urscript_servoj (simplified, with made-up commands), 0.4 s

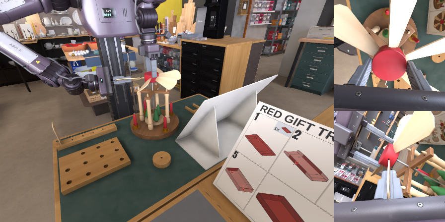R joints 43 69 -95 110 10 39 -79, 377 -71 257, 18 98 -6, 55 -16 -82, 2. L joints 104 17 -110 108 -71 8 81, 405 29 278, 0 1 -100, 99 -15 0, 63. Torso joints 886. Base. Camera 1029 -288 483, -73 46 -50, 54 84 -3
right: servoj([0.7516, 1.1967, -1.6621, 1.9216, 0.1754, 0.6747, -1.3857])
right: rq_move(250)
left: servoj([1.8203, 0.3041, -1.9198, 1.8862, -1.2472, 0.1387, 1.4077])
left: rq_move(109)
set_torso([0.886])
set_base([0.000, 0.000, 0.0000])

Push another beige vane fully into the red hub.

right: servoj([0.7414, 1.2203, -1.6681, 1.9224, 0.1826, 0.6998, -1.3938])
right: rq_move(254)
left: servoj([1.8384, 0.2914, -1.9417, 1.8848, -1.2235, 0.1509, 1.4171])
left: rq_move(132)
set_base([0.000, 0.000, 0.0001])
